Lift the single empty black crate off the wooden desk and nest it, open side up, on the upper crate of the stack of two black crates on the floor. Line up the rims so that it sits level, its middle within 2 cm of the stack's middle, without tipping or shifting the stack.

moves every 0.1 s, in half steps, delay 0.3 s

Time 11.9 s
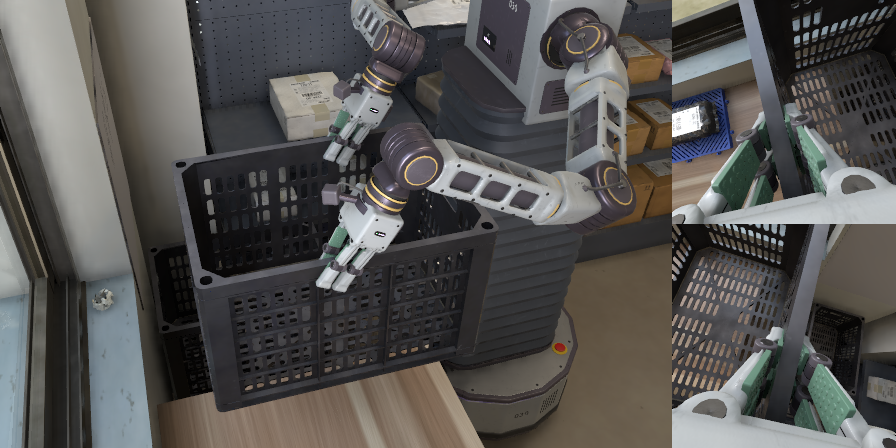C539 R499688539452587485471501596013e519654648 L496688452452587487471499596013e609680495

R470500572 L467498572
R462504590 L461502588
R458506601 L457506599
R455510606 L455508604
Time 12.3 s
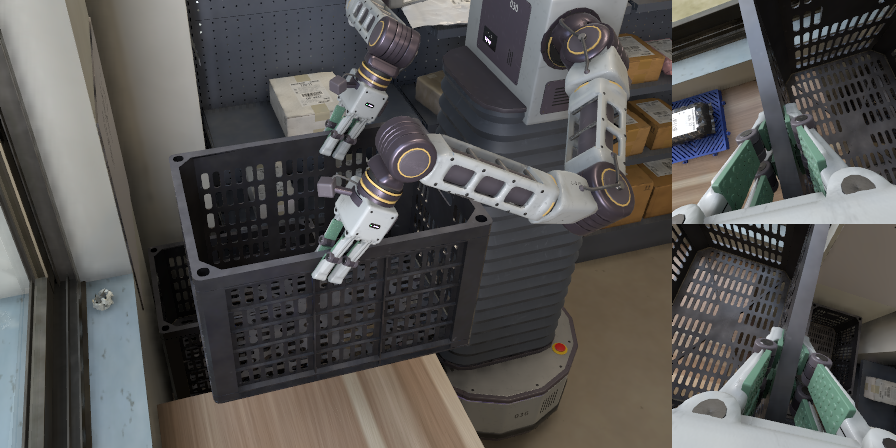C539 R495689547452587485471501596013e513655659 L492688461452587486471499596013e606681496

R455512604 L456510601
R455516604 L456514601e447526531
R457518602 L454518599
R455522604 L456522601
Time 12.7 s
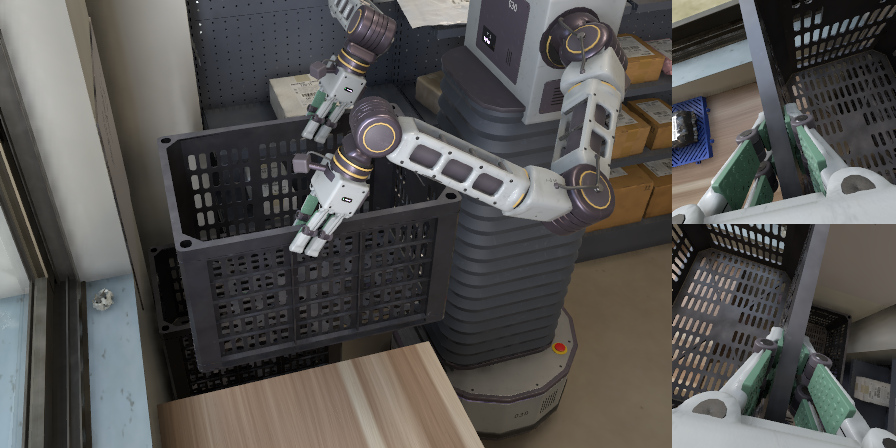C539 R485692567452586484471502596013e505659679 L481692481452587486471500596014e599685499

R455524604503502500500 L456520601
R455524604 L457522599
R457526602 L456524598
R457528602 L456526598
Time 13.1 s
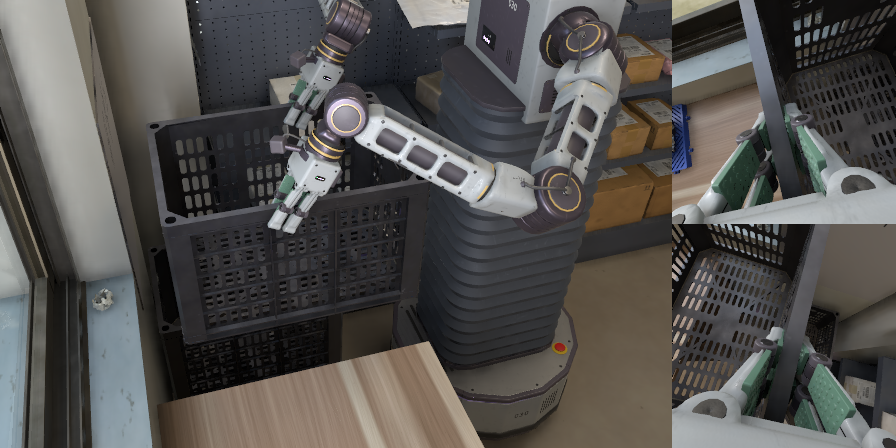C539 R473698591452586484471502596013e502663701 L469698505452587486471500596014e589690506

R458530601 L457528597500500503500
R458532601 L459532595
R457534599 L457534594e447518558
R459536598504502502500 L456536592501498501500
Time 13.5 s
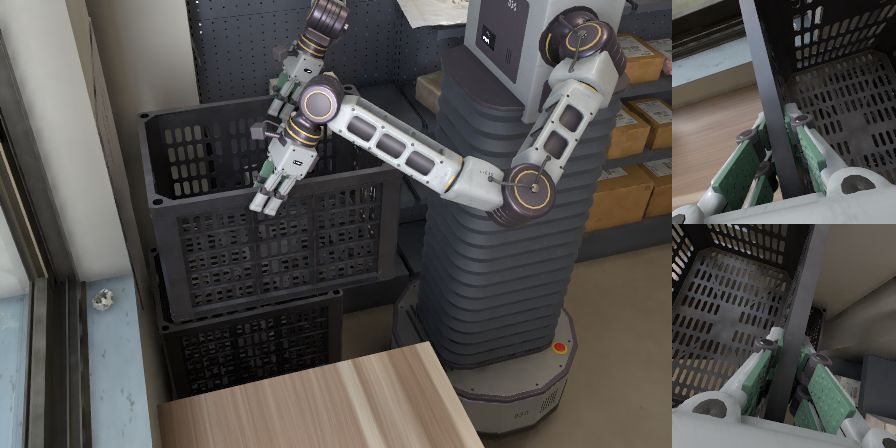C539 R462706612452586484471501596013e505667721 L459706526452587486472500596014e579694514

R459540598 L458540591
R460544594503502503500 L458544588500498503500
R460550591 L461550585500498503500
R462558584 L463558578e461498550
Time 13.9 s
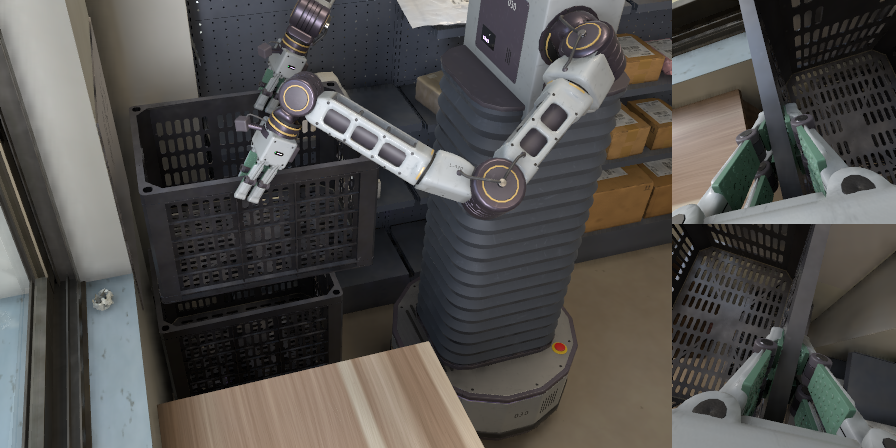C539 R453714629452586485471501596013e511670737 L450714544451586487472499596014e569697526

R466566576504502502500 L467570569501498501500e466496546
R474580558 L471582552e473498539
R480590541 L481592536501498501500e481502533
R490592522503502503500 L490590516e488510529
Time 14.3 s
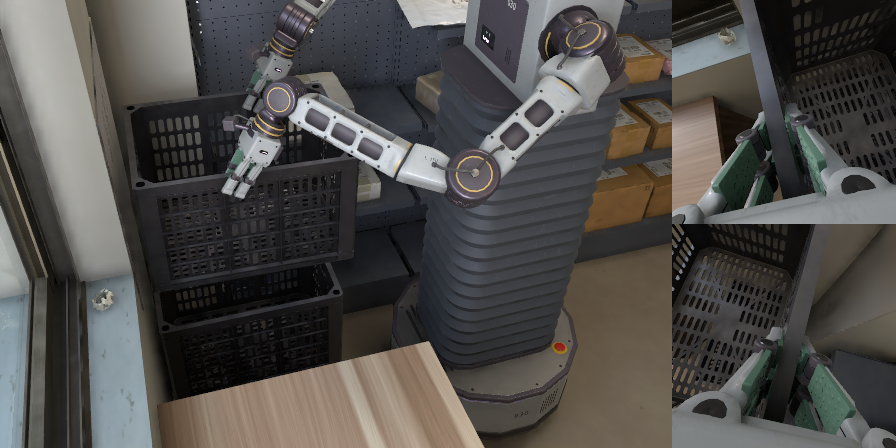C539 R444727648451586485471500596013e518673749 L441727562450586487472498596014e562699536

R496582511 L497582503
R501568504 L502570496
R504554502 L506556495e492504518
R503536500 L505536493e488492511
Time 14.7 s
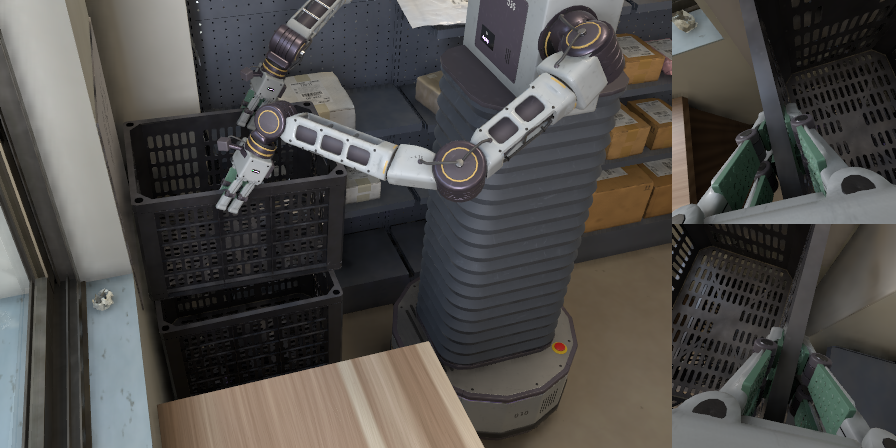C539 R439749655450586486471499596013e520679749 L436750570449585488472497596014e560701541

R503520500 L505520493e488490508
R504506499 L503506492e490492509
hold
hold
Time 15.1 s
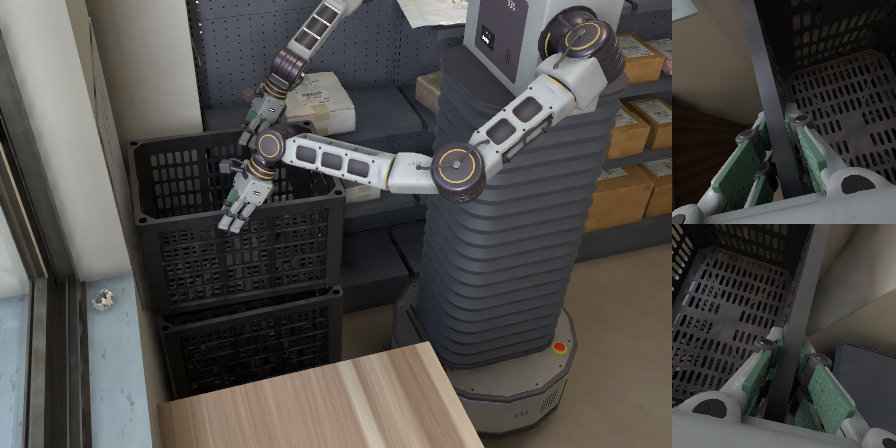C539 R439759656451586486471499596013e520682748 L436760571450586488472497596013e560702542

hold
R497510497503498500500 L503512492500496500500
R492528497504498499500 L504530489499494499500
R497532497 L502534490
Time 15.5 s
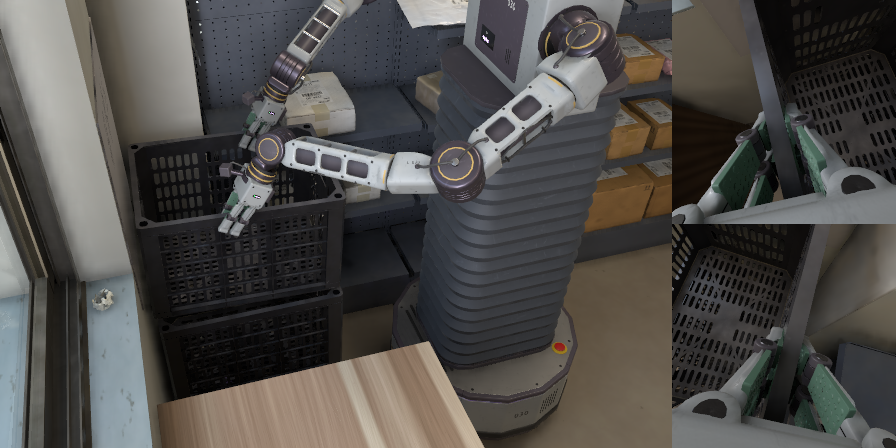C539 R439760656451586486471499596013e520682748 L436761570450586488472497596013e560702542

R501522499 L502522490
R512508495 L511508488
R517500493 L519500486
R512500495501500499500 L513498488499496499500
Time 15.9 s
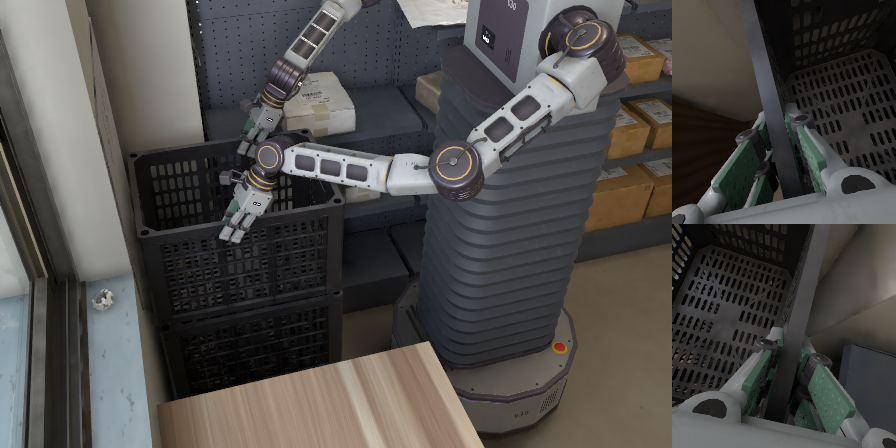C539 R438766655452586486470499595013e519685745 L436767570451586488471497596013e560703545

R500506500 L502502493497496497500
R494512505499500499500 L495506497
R493514507 L494508500496498498500
R498508504
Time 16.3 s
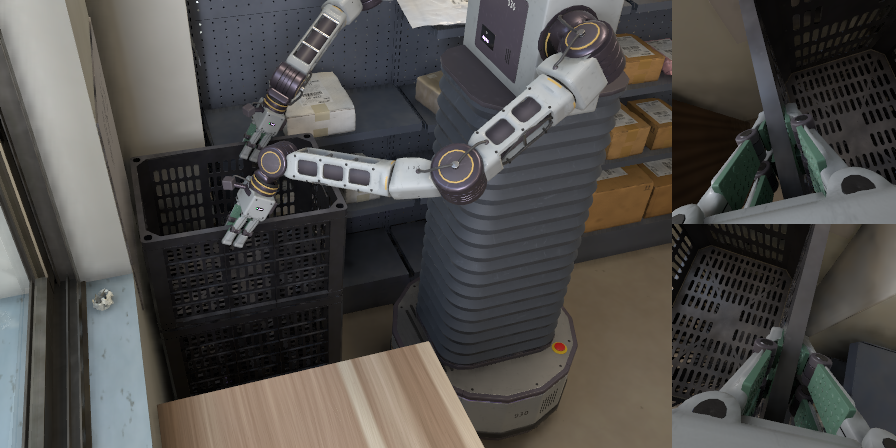C539 R440768655453587486470499595013e519686744 L438769569452587488471497596013e560704545

hold
R503502500503500500500
hold
hold
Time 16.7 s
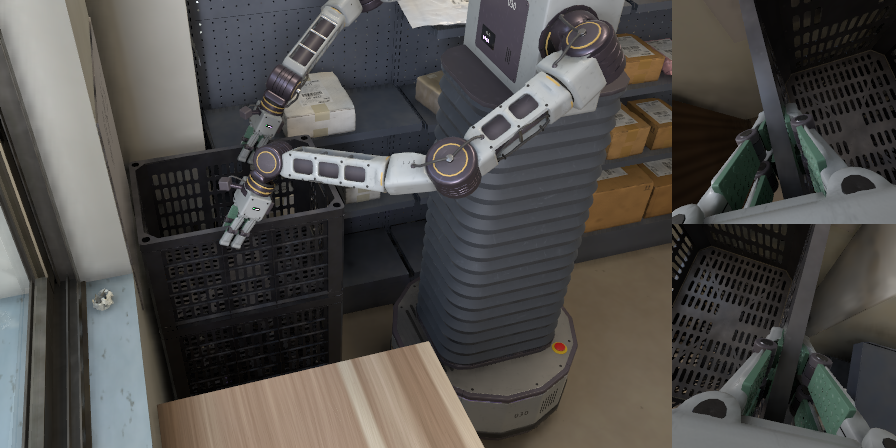C539 R438771655454587484470501595013e519687744 L436770570452587486471499596013e559703547

R503504500501500501534 L505506493501496499534
hold
hold
L503498497500500500500
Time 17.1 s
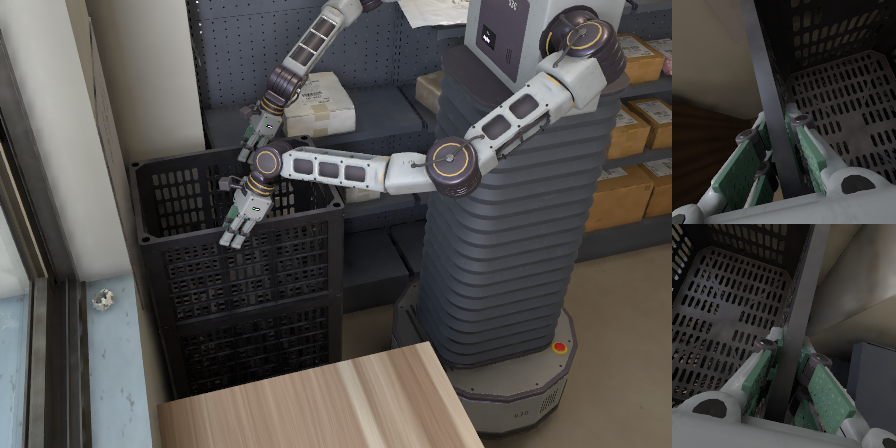C539 R438771656453587484470501595017e520687744 L436770570453587486471499596014e558703547

hold
hold
R504492499500500500532e493496493 L506492500500500500532
R510474499e494484502 L511476501
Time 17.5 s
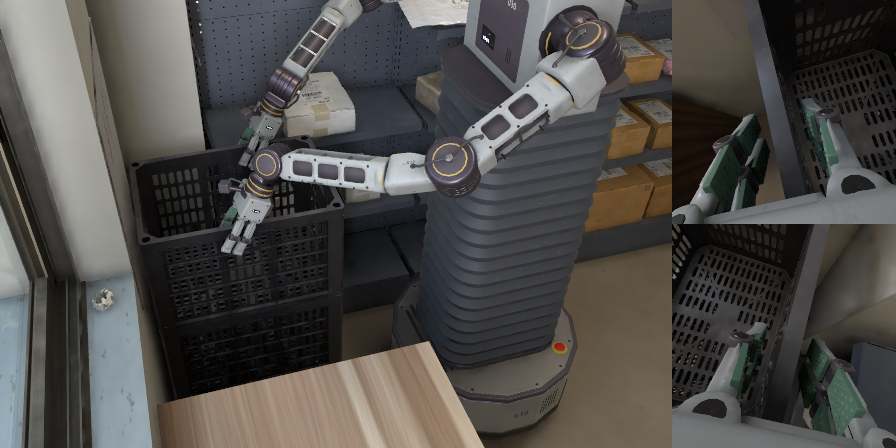C539 R438772656453587484470501595048e520687744 L436772569453587486470499595048e558703547

R517450504e499478514 L518452503
R527426506 L527424503
R534404508 L534404508
R536396508 L536396508
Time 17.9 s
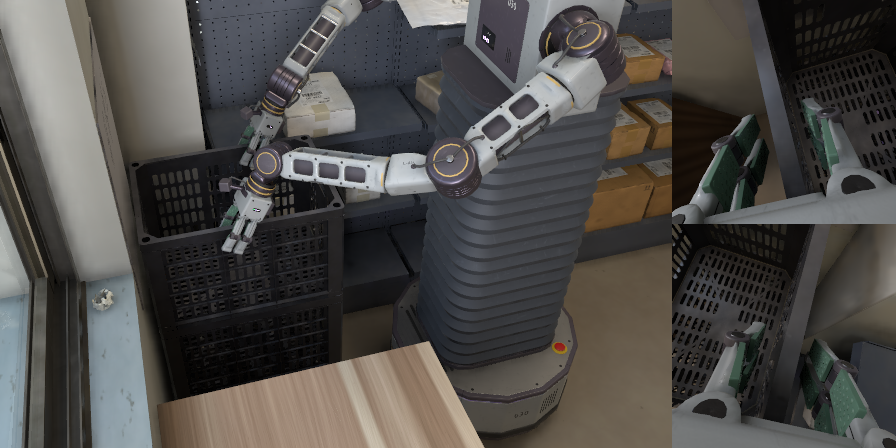C539 R439768656453587484470501595068e520684746 L437769570453587486470499595064e560703544

R534398508 L535400506
R527418506500500497500 L528416505
R520438504 L520438504
R513466502 L510464502
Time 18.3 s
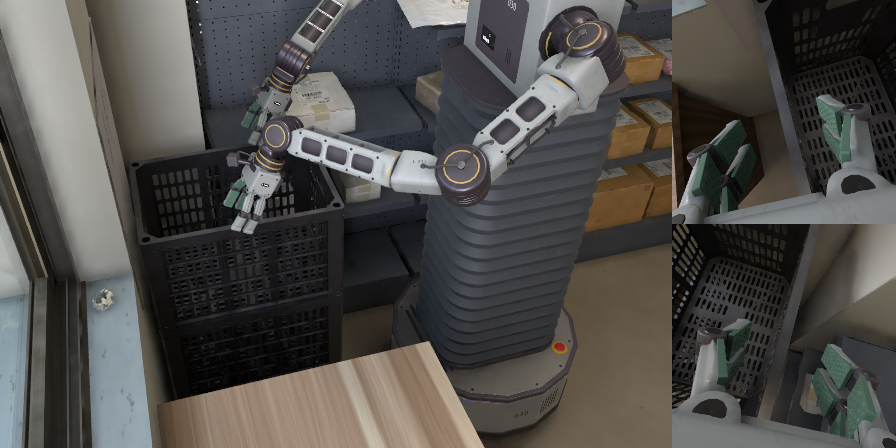C539 R446746658453587484470501595079e523677754 L444747572453587486470499595080e563699535

R504484499
hold
L504498499
hold
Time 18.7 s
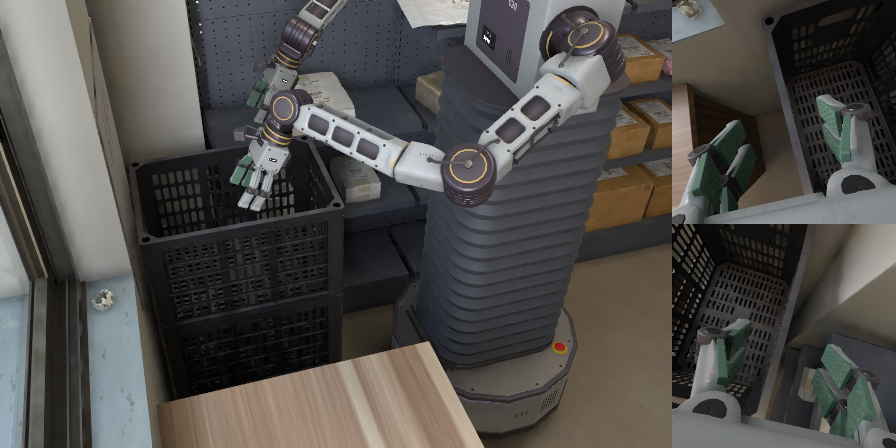C539 R449738659454587484470501595079e524674757 L447738572453587486470499595080e563697533

hold
R503496497 L504496496
R504494496 L506498495
L504498496
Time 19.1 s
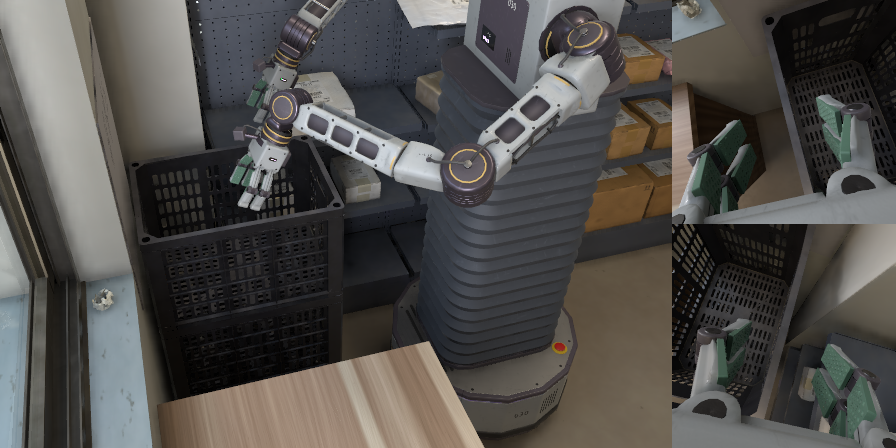C539 R448738659454587484470501595080e524674757 L447738572453587486470499595080e563697533

R503496497
hold
hold
hold
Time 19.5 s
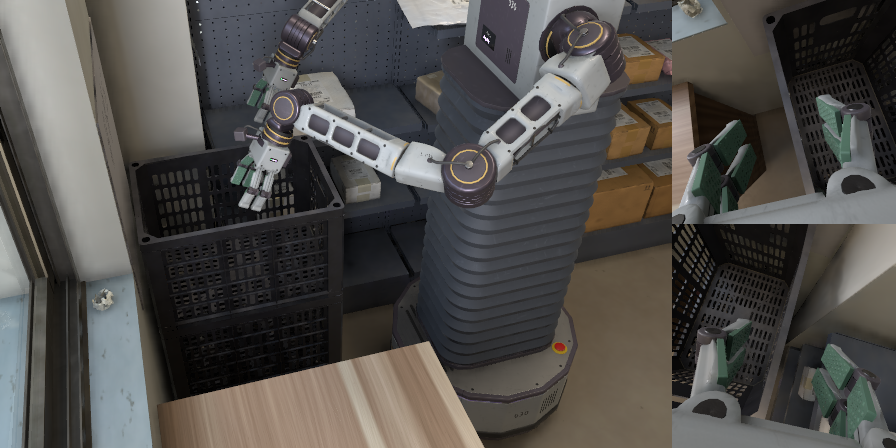C539 R449738659454587484470501595079e524674757 L447738572453587486470499595080e563697533

hold
hold
hold
hold
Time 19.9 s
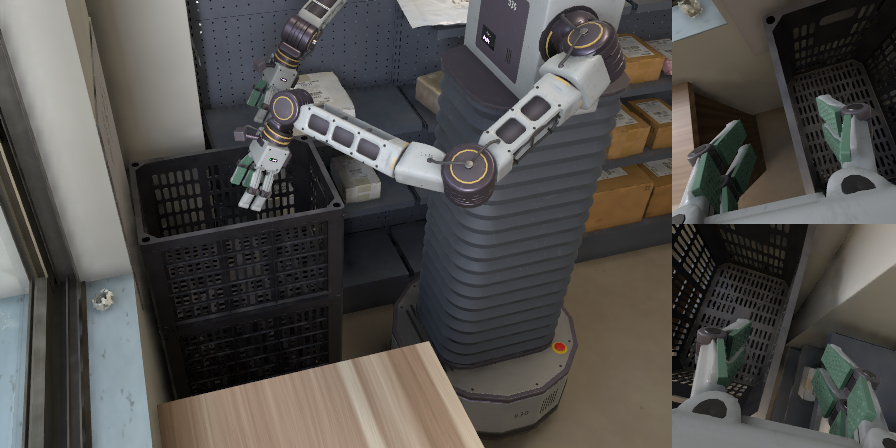C539 R449738659454587484470501595080e524674756 L447738572453587486470499595080e563697533

hold
hold
hold
hold
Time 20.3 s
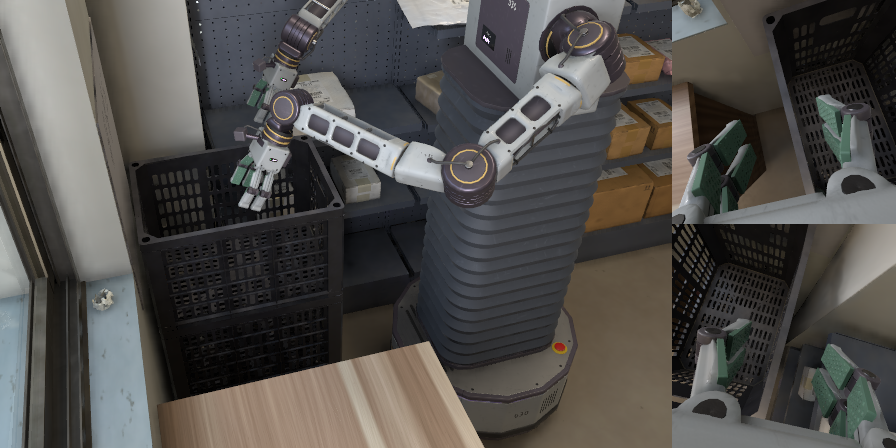C539 R449738659454587484470501595080e524674756 L447738572453587486470499595080e563697533

done
